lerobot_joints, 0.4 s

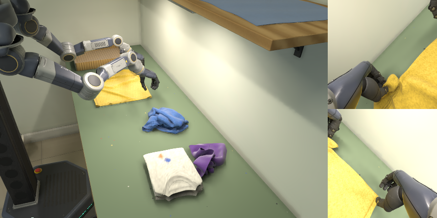R joints -4 61 -63 49 28 -56 37, 655 60 839, 3 1 -100, 96 26 4, 28, tips 15 26 124, 21 68 125, 4 68 125, -12 69 122, -27 71 109. L joints 40 48 -43 56 43 -54 -18, 660 337 816, 7 -1 -100, -98 17 -7, 0, tips 15 -30 124, 20 -46 124, 3 -45 124, -12 -47 122, -28 -49 109. Torso joints 568. Base. Camera 353 -1200 1563, 25 79 -56, 96 -29 1
{"right_j1.pos": -3.6, "right_j2.pos": 61.3, "right_j3.pos": -62.7, "right_j4.pos": 48.6, "right_j5.pos": 28.5, "right_j6.pos": -56.1, "right_j7.pos": 37.4, "right_grip.pos": 29, "right_thumb_x.pos": 14.9, "right_thumb_y.pos": 25.7, "right_thumb_z.pos": 124.1, "right_index_x.pos": 20.6, "right_index_y.pos": 68.4, "right_index_z.pos": 125.3, "right_middle_x.pos": 4.1, "right_middle_y.pos": 68.2, "right_middle_z.pos": 125.0, "right_ring_x.pos": -12.5, "right_ring_y.pos": 69.0, "right_ring_z.pos": 121.7, "right_little_x.pos": -27.4, "right_little_y.pos": 70.8, "right_little_z.pos": 109.2, "left_j1.pos": 39.7, "left_j2.pos": 48.2, "left_j3.pos": -43.4, "left_j4.pos": 55.7, "left_j5.pos": 42.8, "left_j6.pos": -54.3, "left_j7.pos": -18.3, "left_grip.pos": 0, "left_thumb_x.pos": 14.8, "left_thumb_y.pos": -30.3, "left_thumb_z.pos": 123.6, "left_index_x.pos": 19.6, "left_index_y.pos": -45.6, "left_index_z.pos": 123.9, "left_middle_x.pos": 3.1, "left_middle_y.pos": -44.8, "left_middle_z.pos": 124.1, "left_ring_x.pos": -12.5, "left_ring_y.pos": -46.9, "left_ring_z.pos": 121.5, "left_little_x.pos": -28.0, "left_little_y.pos": -49.3, "left_little_z.pos": 108.7, "t1.pos": 568.1, "forward.pos": 0.0, "left.pos": 0.0, "turn_left.pos": 0.0}

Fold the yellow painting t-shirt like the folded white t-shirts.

{"right_j1.pos": -6.0, "right_j2.pos": 60.9, "right_j3.pos": -64.4, "right_j4.pos": 44.1, "right_j5.pos": 26.4, "right_j6.pos": -54.0, "right_j7.pos": 43.5, "right_grip.pos": 29, "right_thumb_x.pos": 15.1, "right_thumb_y.pos": 25.6, "right_thumb_z.pos": 124.0, "right_index_x.pos": 21.2, "right_index_y.pos": 68.1, "right_index_z.pos": 125.3, "right_middle_x.pos": 4.1, "right_middle_y.pos": 68.8, "right_middle_z.pos": 125.1, "right_ring_x.pos": -12.5, "right_ring_y.pos": 69.0, "right_ring_z.pos": 121.7, "right_little_x.pos": -28.0, "right_little_y.pos": 71.3, "right_little_z.pos": 108.9, "left_j1.pos": 39.7, "left_j2.pos": 48.2, "left_j3.pos": -43.4, "left_j4.pos": 55.7, "left_j5.pos": 42.8, "left_j6.pos": -54.4, "left_j7.pos": -18.2, "left_grip.pos": 0, "left_thumb_x.pos": 16.8, "left_thumb_y.pos": -51.3, "left_thumb_z.pos": 116.6, "left_index_x.pos": 19.4, "left_index_y.pos": -34.7, "left_index_z.pos": 119.0, "left_middle_x.pos": 4.4, "left_middle_y.pos": -40.3, "left_middle_z.pos": 121.5, "left_ring_x.pos": -12.5, "left_ring_y.pos": -46.8, "left_ring_z.pos": 121.5, "left_little_x.pos": -27.9, "left_little_y.pos": -49.3, "left_little_z.pos": 108.7, "t1.pos": 567.4, "forward.pos": 0.0, "left.pos": 0.0, "turn_left.pos": 0.0}
